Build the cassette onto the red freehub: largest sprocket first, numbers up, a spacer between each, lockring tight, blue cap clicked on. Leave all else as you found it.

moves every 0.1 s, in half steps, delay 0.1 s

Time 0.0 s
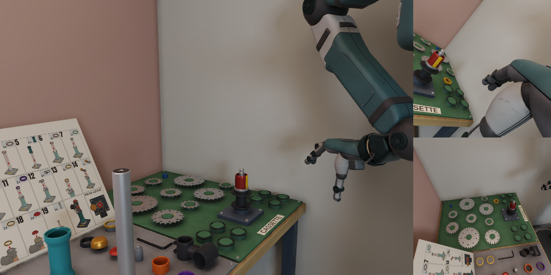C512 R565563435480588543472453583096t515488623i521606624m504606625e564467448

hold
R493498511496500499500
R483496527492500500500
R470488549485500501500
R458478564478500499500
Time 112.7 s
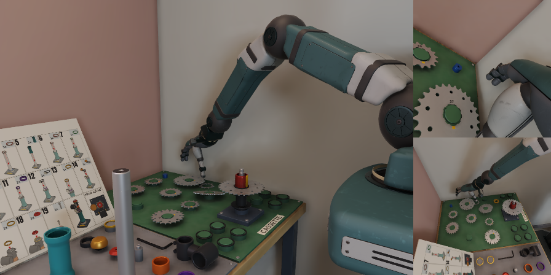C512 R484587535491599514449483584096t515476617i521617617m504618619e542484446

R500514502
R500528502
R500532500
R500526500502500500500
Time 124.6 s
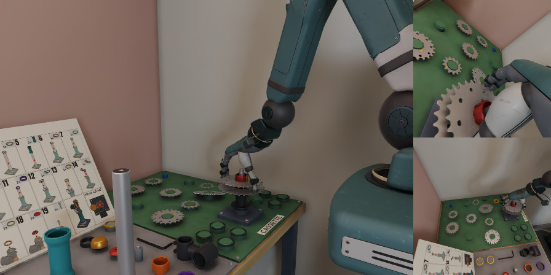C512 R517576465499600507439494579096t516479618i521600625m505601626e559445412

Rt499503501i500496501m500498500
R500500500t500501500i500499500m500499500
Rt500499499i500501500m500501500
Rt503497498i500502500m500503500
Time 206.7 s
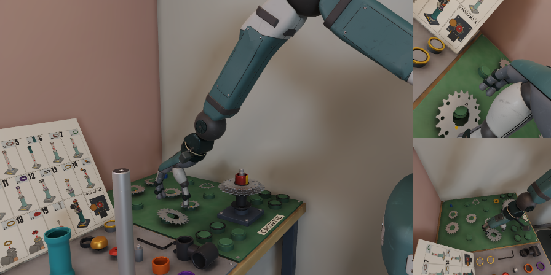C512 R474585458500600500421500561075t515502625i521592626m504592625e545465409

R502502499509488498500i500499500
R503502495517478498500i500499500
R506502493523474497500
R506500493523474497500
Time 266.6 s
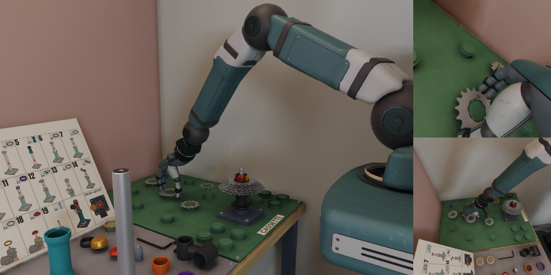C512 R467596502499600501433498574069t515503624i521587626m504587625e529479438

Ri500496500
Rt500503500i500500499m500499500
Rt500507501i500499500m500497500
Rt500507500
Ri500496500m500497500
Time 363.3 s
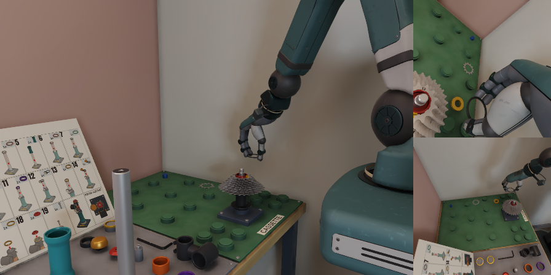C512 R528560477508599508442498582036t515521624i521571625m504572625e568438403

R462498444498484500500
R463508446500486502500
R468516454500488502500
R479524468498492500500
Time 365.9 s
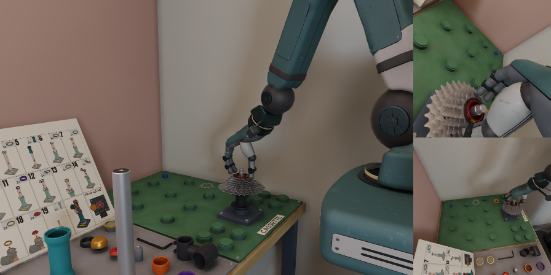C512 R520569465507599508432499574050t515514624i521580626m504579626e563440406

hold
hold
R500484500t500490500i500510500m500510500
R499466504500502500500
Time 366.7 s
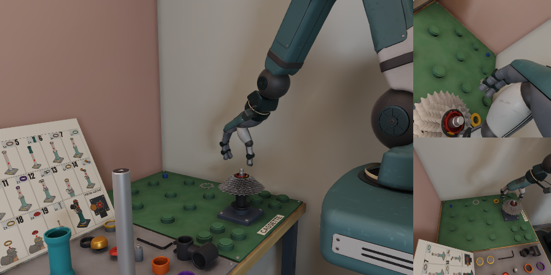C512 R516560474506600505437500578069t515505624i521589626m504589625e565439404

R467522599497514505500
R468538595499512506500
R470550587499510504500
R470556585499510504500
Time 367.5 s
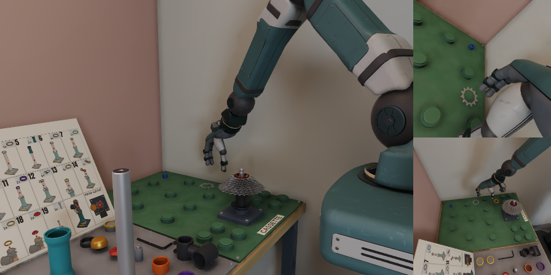C512 R502579511501600500450501586070t515505624i521589626m504589625e549462436

R480542559501504502500
R486528542501504502500
R493514521
hold
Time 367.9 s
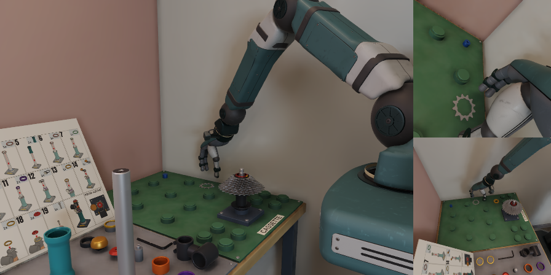C512 R499586521500600499452501588070t515505624i521589626m504589625e546470443

hold
hold
Rt500499500i500501500m500499500
Rt501496500i499505500m500487497
Rt500490500i496511500m500465480
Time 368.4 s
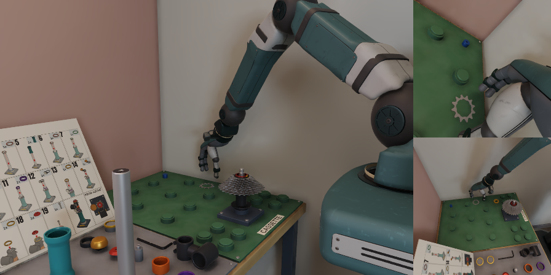C512 R499586521500600500452500588070t515504624i521590626m504589625e546470443

Rt500486499i495511499m501459462
Rt500487499i496511498m502470458
hold
hold
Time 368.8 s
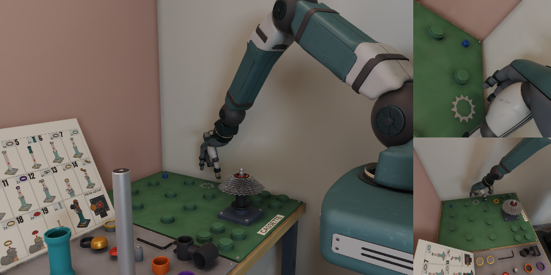C512 R499586521500600500452500588070t515489623i516604624m505545584e546470443

Rm501499494
Rm500500495
R500504500t500511502i499488502
R500508500
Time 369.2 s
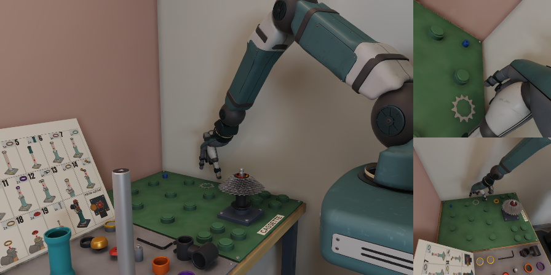C512 R499586521500600500452500588072t515488623i516606624m506543575e546471443

R500512500t500514500i500487500
R500512500t500510496i500489492
R500512500t500509492i500489487
R500512500t501511485i501488484
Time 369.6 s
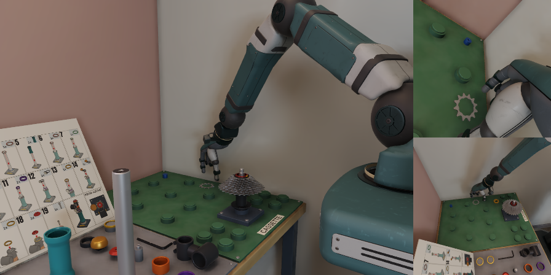C512 R499588521500600500452500588045t515505623i515586621m506543574e545472444

R500514500t500510486i501490489
R502514500t501512490i501490495
R502512500t501512495i501491499
R500512500t501509498i501492500
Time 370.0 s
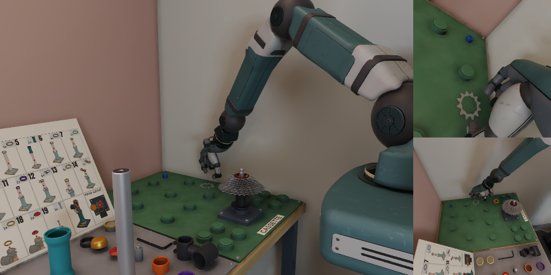C512 R499591521500600500452500588025t516518608i516573608m506543574e545474445

R500512500t501509499
R500512500t500503500i500499499
R500514500t500499499i501495498m500500499
R500514500t500498500i500497500m501500500
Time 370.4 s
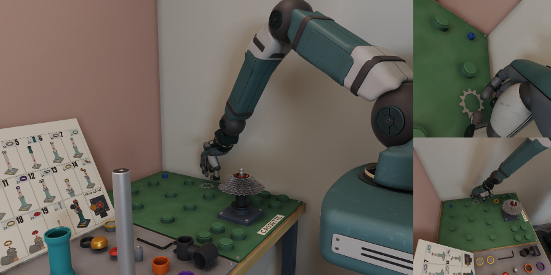C512 R499594521500600500452500588013t517527607i517567608m506543574e544476446

R500510500t500502500
Rt501503500m500500501
Rt500502499i500497499
Rt501507497i502492496m500500498
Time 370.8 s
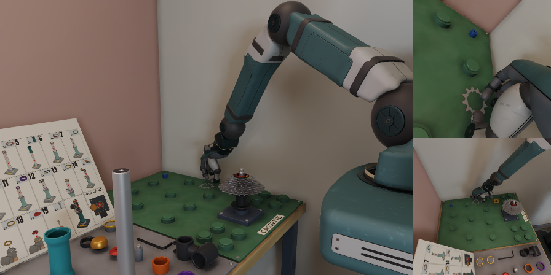C512 R499596521500600500452500588010t517528606i518564608m506543574e544476447

Rt500501499i500498499m500501500
Rt500500501i499503501
Ri499505502
Rm500500501
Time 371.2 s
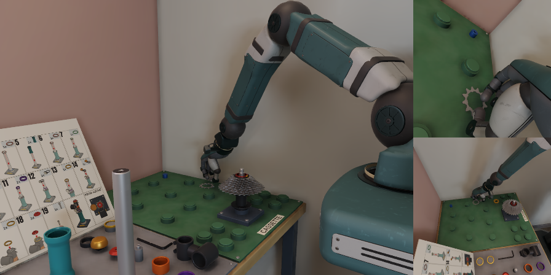C512 R499596521500600500452500588008t517530606i518563607m506544574e544476447

R500504500
R500508500
R500512500
R500514500
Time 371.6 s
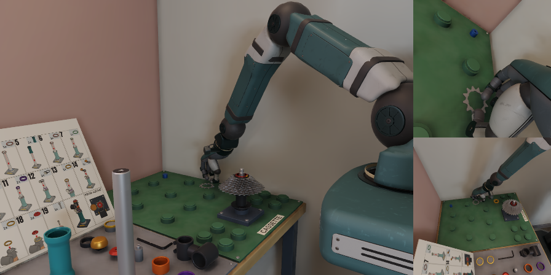C512 R499597521500600500452500588009t517530606i518564607m506544574e544477447

R500514500
R500514500
R500510500
R500506500
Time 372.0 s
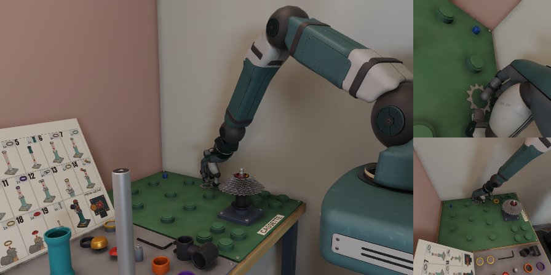C512 R499600521500600500452500588009t517530606i518564607m506544574e543479448

hold
hold
hold
R500506500
R500512500
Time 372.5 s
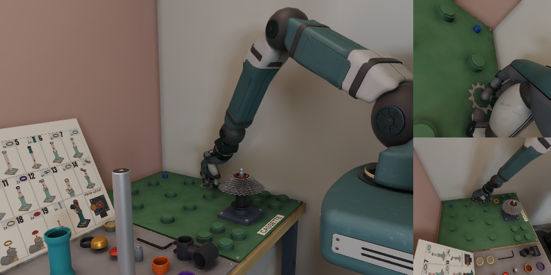C512 R499600521500600500452500588009t517530606i518564607m506544574e543480448

R501514502
R501512502
hold
hold
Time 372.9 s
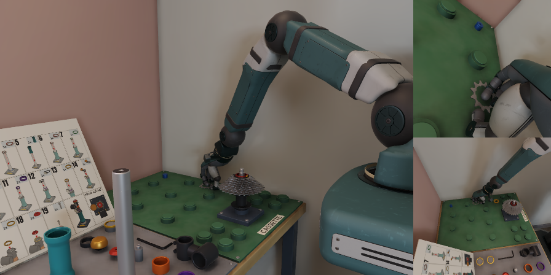C512 R500602521500600500452500588009t517530606i518564607m506544574e543481449

Rt500505500i500496501
hold
Ri500496501
Ri500496501
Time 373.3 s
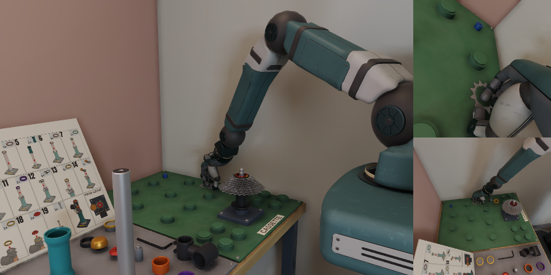C512 R499602521500600500452500588003t517534606i518561607m506544574e543481449

Ri500496501
Rt500501500i500496500
Rt500502500i500496500
Rt500503500i500496500
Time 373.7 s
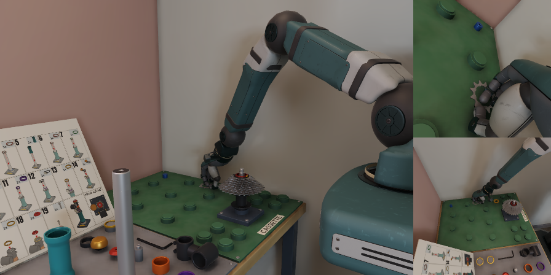C512 R499602521500600501452499588000t517536606i519557607m506544574e543481449

Rt500503500i500496501
Rt500500499i500499500
R500508498t501503498i501496498m500500497
Rt501507496i501494496
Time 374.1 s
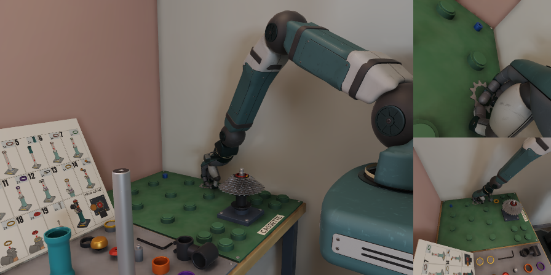C512 R499602521500600500452499588000t517536606i519555607m506544574e543481449

Rt501508496m500500497
Rt501509496i501493497m500500497
Rm500500497
Rm500500497
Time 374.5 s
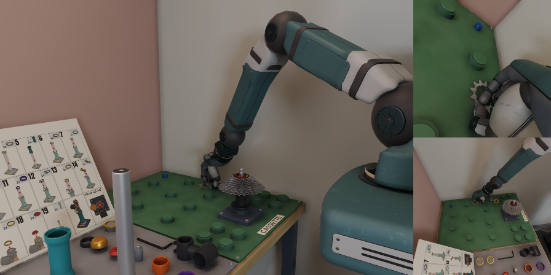C512 R499602521500600500452500588000t517536606i519556607m506544570e543481449

Rm500500497
hold
R500506498m500500497
R500504498
R500502498m500500497
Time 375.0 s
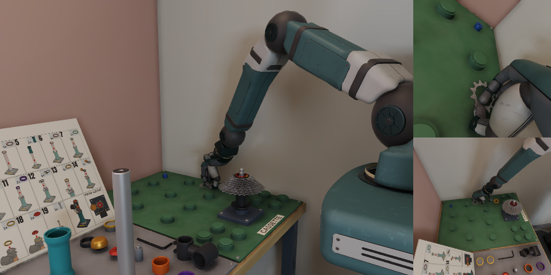C512 R499602521500600500452500588000t517536606i519556607m507544565e543481449

R500500498
R502498499
Rm500501499
R500498500
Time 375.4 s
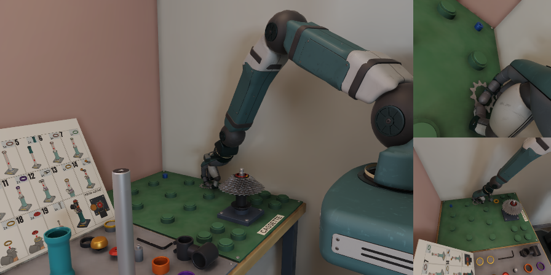C512 R500602521500600500452500588000t517536606i519556608m507544563e543481449

hold
hold
hold
R500496500
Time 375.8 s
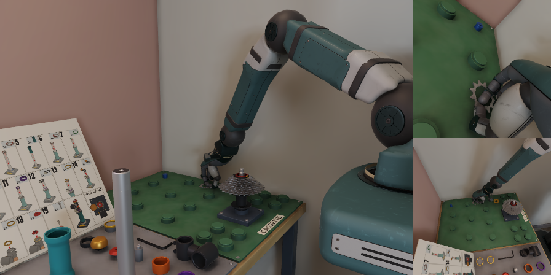C512 R499602521500600500452500588000t517536606i519556608m507545563e543481449

R500494500
R500492500i502492495
R500490500
R500490500
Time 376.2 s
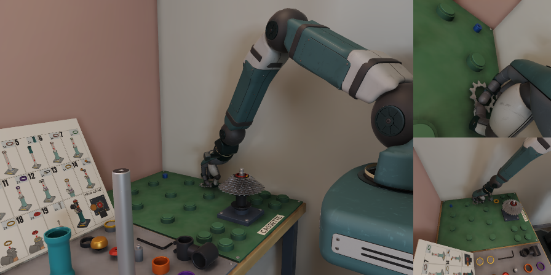C512 R499600521500600500452500588000t518536606i519556608m507545563e543480448

R500492500
hold
R500498500
hold
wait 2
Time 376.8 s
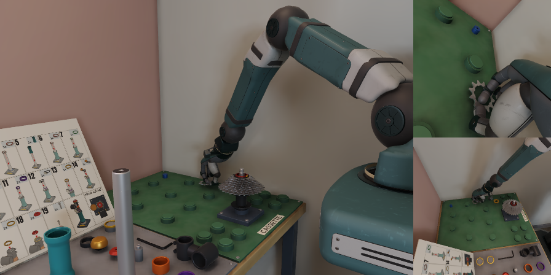C512 R499599521500600500452500588000t518536606i520556608m507545563e544479448

R500490500
R500480500
R500472498
R500470498
R498470491498500500500
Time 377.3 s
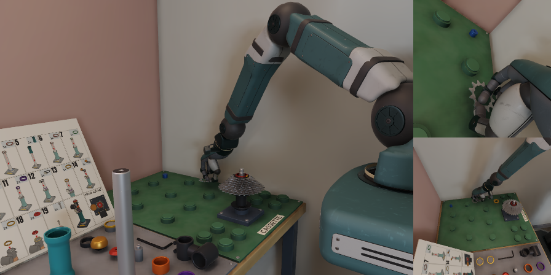C512 R500595521500600500452500588000t518536606i520556608m507545563e545475446

R493472484497498497500
R486476470493494496500
R483482457489494493500
R479486448487492493500
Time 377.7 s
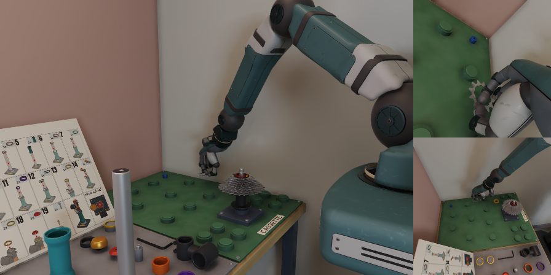C512 R498589516502600496450504586000t518536606i520556608m507545563e544470442

R476486443486490491500
R477488441486490491500
R475488441484490490500
R477488441482490488500
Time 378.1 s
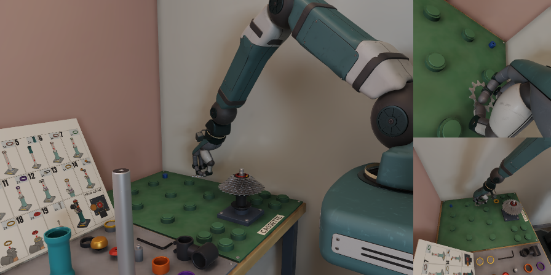C512 R493586504509599487445516582000t518536606i520556608m507545563e542467437

R479486442482490488500
R481486440481490485500
R483486439479490483500
R483488439477492482500
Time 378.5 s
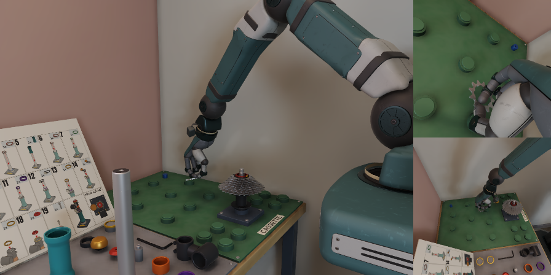C512 R490583491520595475441532574000t518536606i520556608m507545563e539465433

R487488440476492480500
R487488440474490478500
R487488440474490478500
R490488438475490476500
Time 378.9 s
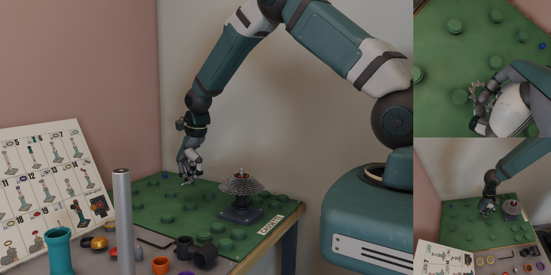C512 R488580477536585461443553563000t518536606i520556608m507545563e534466431

R492490439475488476500
R495492443475490476500
R498494446475492474500
R506498454475492474500
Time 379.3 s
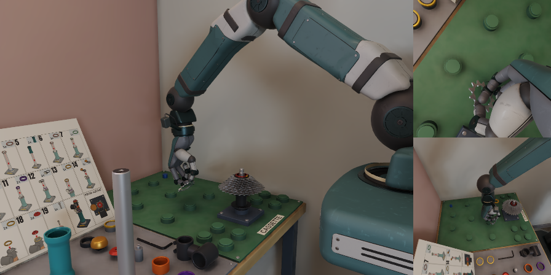C512 R487578464553569450450573547000t518536606i520556608m507545563e528471429

R515502462476494472500
R520504468476498472500
R523506472476498472500
R526508475474500471500t502507496
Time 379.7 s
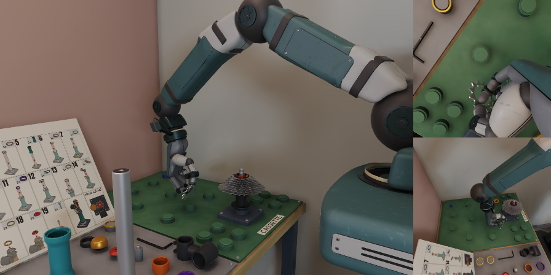C512 R490577455566547442465588531000t518536606i520556608m507545563e523479431

R530510478474500471500
R531512481474500471500
R531512481476502472500
R532512479476502472500
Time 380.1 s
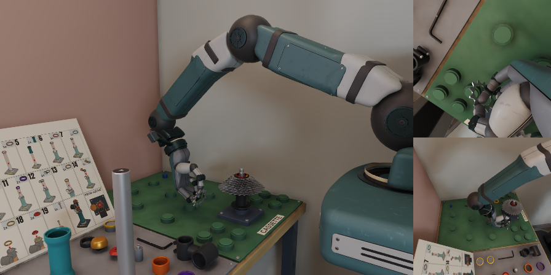C512 R497578450574520435485598513000t518536606i520556608m507545563e520490435

R532512479476502472500
R527510480477500474500
R522508483482500479500
R512506491491500488500
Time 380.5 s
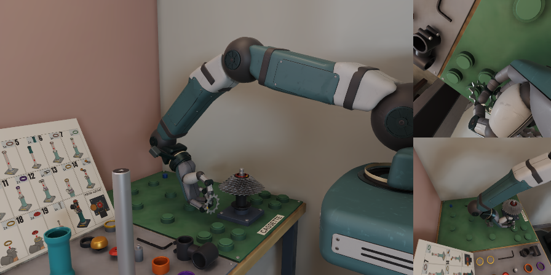C512 R503580446574495433504600496000t518536606i520556608m507545563e518499437

R505502497
R502500500498500500500
hold
hold
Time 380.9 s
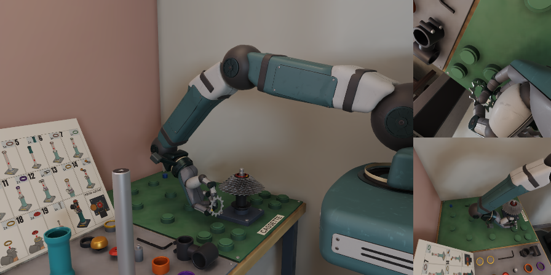C512 R504580445574490434508599493000t518536606i520556608m507545563e518500438

hold
R500508500
R500514500
R500518500
R500518500
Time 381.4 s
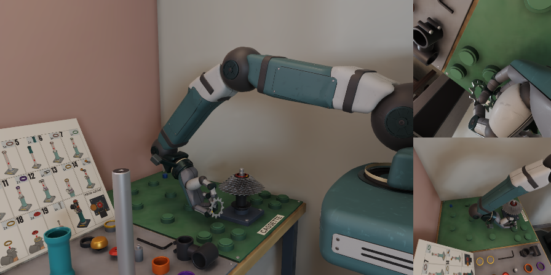C512 R504582445574490434507599493000t518536606i520556608m507545563e517502438

R500514500
R500510500
R500510498
R500508498
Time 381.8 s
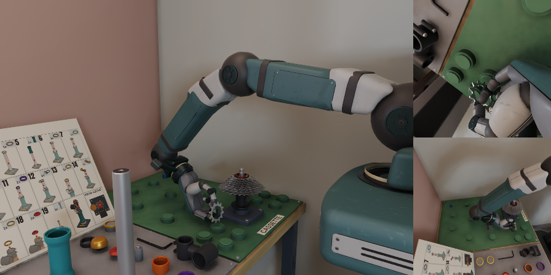C512 R504585445574490434507599493000t518536606i520556608m507545563e517504438

R500504500
hold
R500500500
hold
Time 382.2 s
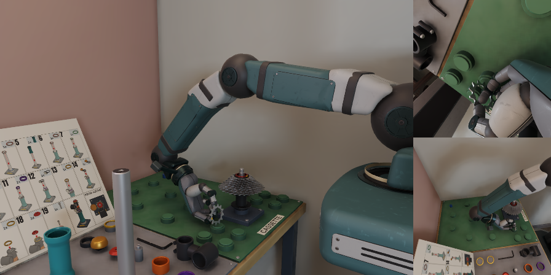C512 R504586445574490434507599493000t518536606i520556608m507545563e517505438

Rt501506497
Rt501504498i500494496
R500500500t501503499i500496497
Rt501503499i500497498
Rt500503498i500499499m500500501
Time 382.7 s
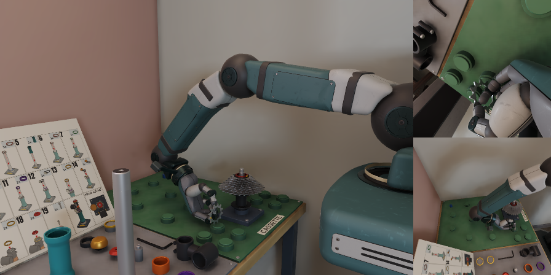C512 R504586445574490434507599493000t518535607i519554607m507545563e517505438

Rt500502498i500499500m500499503
Rm500499504
Ri500499500
Rm500500503
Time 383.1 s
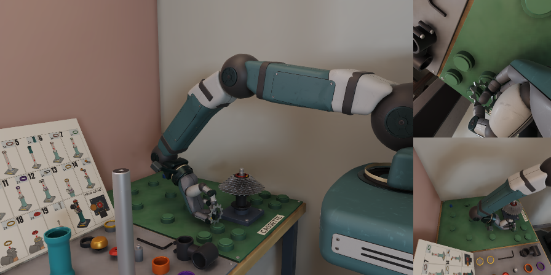C512 R504586445574490434507599493000t518535606i519555607m507544566e517505438

Rt500501500m500500503
R498500501
R495502505i500499500m500500502
R492504506
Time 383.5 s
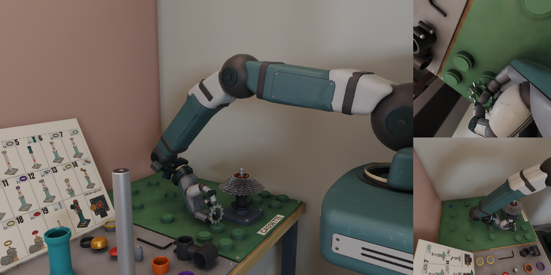C512 R504586445574490434508599493000t518535607i519555607m507544569e517506439

R492504506m500500501
R495504505
R495504505t500502499m500500501
R495504505
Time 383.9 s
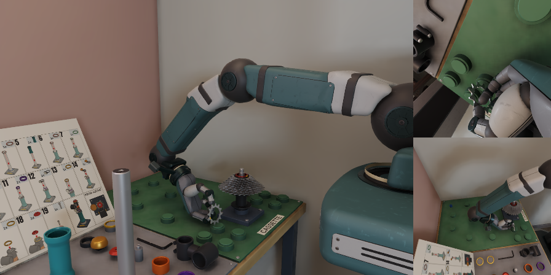C512 R502586446574490434507599493000t518534607i519555607m507544570e516508439

R493506504
R495506505
R495506505
hold
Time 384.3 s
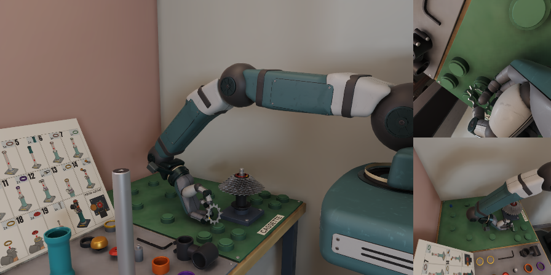C512 R501587448574490434507599493001t518533607i519555607m507544571e516511439

hold
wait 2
Rt500502498i500502500m500500501
Rt500500498i499505500m500500502
Rt500498499i499507500
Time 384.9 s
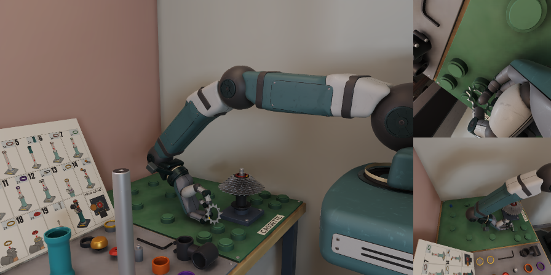C512 R501587448574490434507599493002t518533607i519556607m507543571e516511439

Rt500498500i499506500m499500502
Rt500498500m499500502
Rt500499500i499505501
R500504500500500500500i499506501m500500501
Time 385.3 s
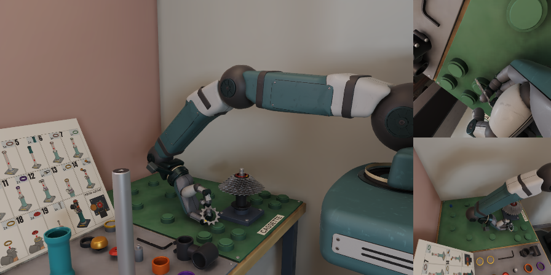C512 R501587448574490434507600493005t518531607i518559607m506543574e516511439

hold
Ri499507502
hold
R498504501i499507502
